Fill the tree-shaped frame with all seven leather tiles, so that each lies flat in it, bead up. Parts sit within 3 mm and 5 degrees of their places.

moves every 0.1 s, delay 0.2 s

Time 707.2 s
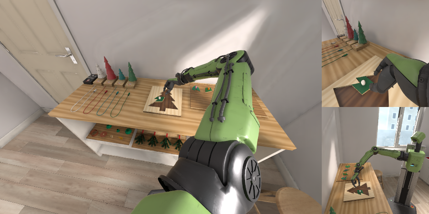C545 R509625411449583476467507594015t515526624i515568625m507543574r490540566e564547342 E451546

R544504512501504500500
R549504511502505500500
R550503509502505500500
R549501507501505499500
R549500505501505498500
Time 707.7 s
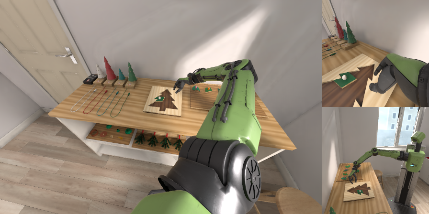C545 R531627417448583482474504596015t515526624i515568625m507543574r490540566e569553339 E451546

R550499503501505498500
R550498501501506498500
R550497499500506498500
R550496497500506498500
R550496495500507497500
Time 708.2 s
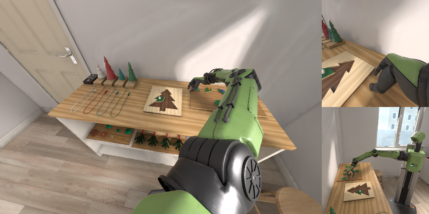C545 R558627419448585488484503599015t515526624i515568625m507543574r490540566e574559336 E451546

R549496493500507496500
R548495492500507494500
R546494491500506494500
R538494491500505494500
R527495493500504496500
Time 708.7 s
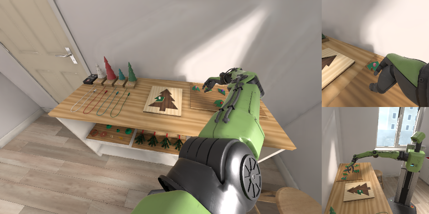C545 R585625416454588495496504600015t515526624i515568625m507543574r490540566e577564333 E451546

R514497497500502497500
hold
hold
R499500500
hold
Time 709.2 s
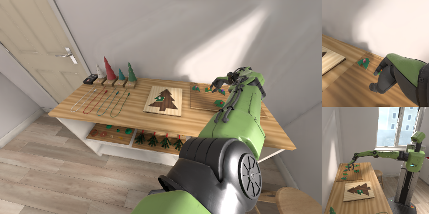C545 R595623414458591497501504600015t515526624i515568625m507543574r490540566e579565332 E451546

hold
R501500499 B501500498
B502500490
R500499500 B505500479
R501499500 B507500466
R501500499 B509500456
R501500499 B511499446
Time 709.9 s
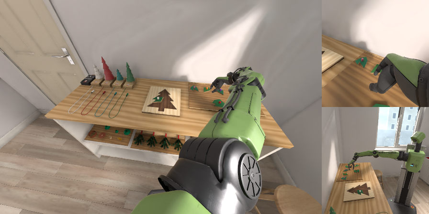C545 R595623414459591497501504600015t515526624i515568625m507543574r490540566e579565332 E451546

R501500499500501501500 B513499438
B515499432
R500500500500500500500 B516499428
R500499500 B516499424
B516499421
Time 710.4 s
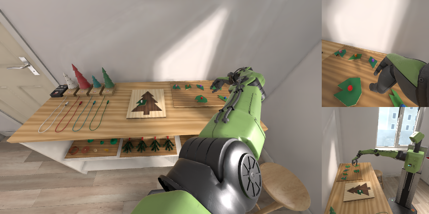C545 R596623413458591497502504600015t515526624i515568625m507543574r490540566e579565332 E451546

R501500499 B517499421
B517499423
B516499425
B514499430
B513499437
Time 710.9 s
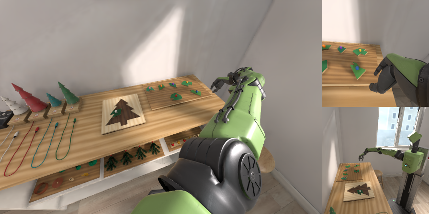C545 R596623413458591497502504600015t515526624i515568625m507543574r490540566e579565331 E451546

R499499500 B512499446
B510499455
B507499465
R499500500 B505499476
R499500500 B503500488
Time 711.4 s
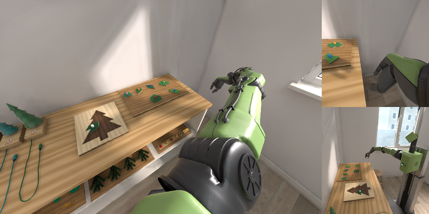C545 R596623413458591497502504600015t515526624i515568625m507543574r490540566e579565331 E451546

R498500501 B501500499
R498499501 B500500511
B501500523
R499499500 B503500535
R498500501 B504500546
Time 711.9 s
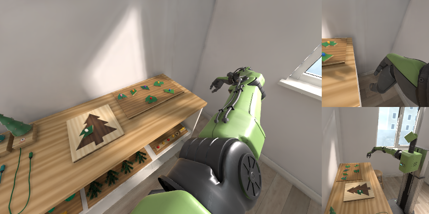C545 R595623414458591497502504600015t515526624i515568625m507543574r490540566e578565332 E451546

R497500501 B504500556
B504500564
R499499500 B505500569
B506500574
R498500500 B506500577
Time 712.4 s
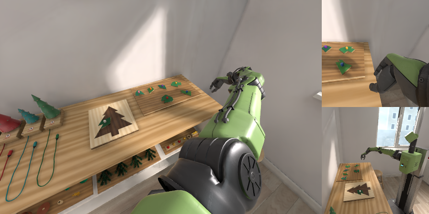C545 R595623414458591497502504600015t515526624i515568625m507543574r490540566e578565332 E451546

B506500579
B506500579
B505500576
B505500571
B505500565
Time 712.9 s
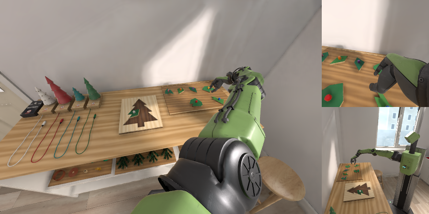C545 R595623414458591497502504600015t515526624i515568625m507543574r490540566e578565332 E451546

B505500557
R501499499 B504500548
B503500536
B502500525
R502500498 B501500513
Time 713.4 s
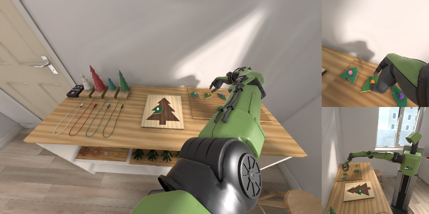C545 R595623414458591497502504600015t515526624i515568625m507543574r490540566e579565332 E451546

R502500498
hold
hold
hold
hold
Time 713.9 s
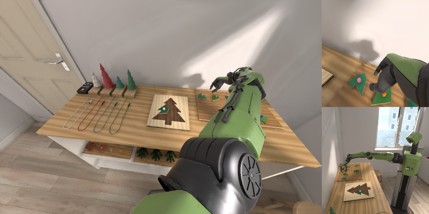C545 R595623414458591497502504600015t515526624i515568625m507543574r490540566e579565332 E451546

hold
hold
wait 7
R495503500500499501500
R489507499500498503500
R484510498500497504500
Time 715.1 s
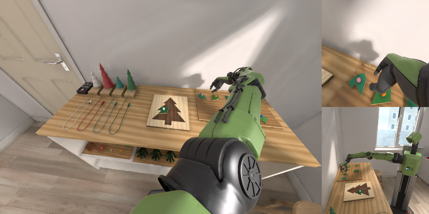C545 R595623414458591497502504600015t515526624i515568625m507543574r490540566e579565332 E451546

R480512498500496505500
R478513498501496505500
R479513499501497505500
R484512500502498503500
R490511502502500501500
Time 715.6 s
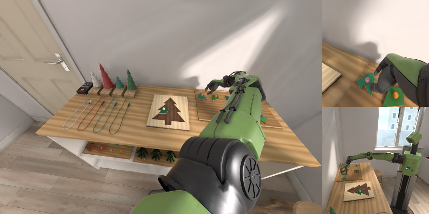C545 R586629413452587495495504600015t515526624i515568625m507543574r490540566e579566331 E451546

R495510502
R497508502501502499500
R499505502
R499502501501501499500
hold
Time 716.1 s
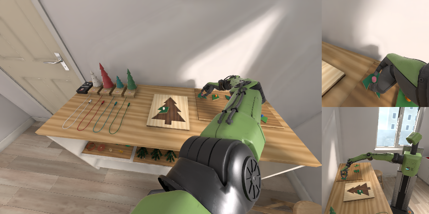C545 R581634414450586497495501600015t515526624i515568625m507543574r490540566e580568330 E451546

hold
R500500500t500504500i500496500
Ri500495500
Rt500504500i500495500
Rt500504500i500495500
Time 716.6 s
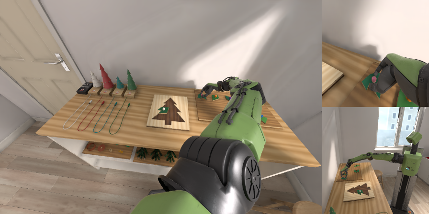C545 R581635414450587498496500600013t515527624i515567626m507543574r490540566e580568330 E451546

Ri500495500
Rt500503500i500495500
Rt500504500i501494500
Rt500499500i500499500
Rt500505499i501494498r500500499
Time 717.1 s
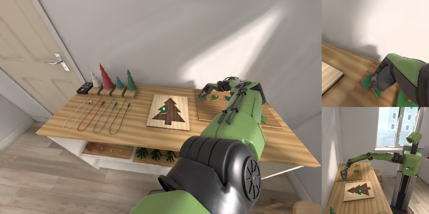C545 R581635414450587498496500600005t515532624i516560626m507543574r490540566e580568330 E451546

Rt501510497i502489496m500500497r500500497
Rt501515495i502486495
Rm500500497r500500497
Rt501515495i502486495m500500497r500500497
Rm500500497
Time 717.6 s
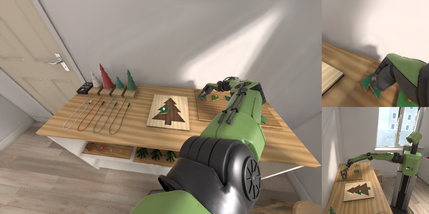C545 R581635414450587498496500600003t515533624i516558625m507543571r490540563e580568330 E451546

Rm500500497r500500497
R500499500m500500497r500501497
R500496500
R500492500499499501500t502514496m500500497r500501497
R500484500499498501500
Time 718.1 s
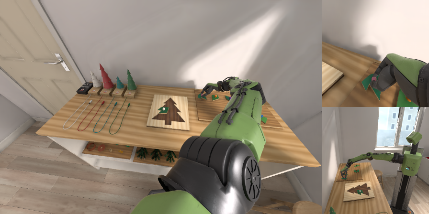C545 R581635414450587498496500600002t515533624i516558625m507544567r490541559e580568330 E451546

R500478500498497502500m500500497r500501498
R500479500498498502500
R500485500499498501500
R500493500m500501499r500501499
hold
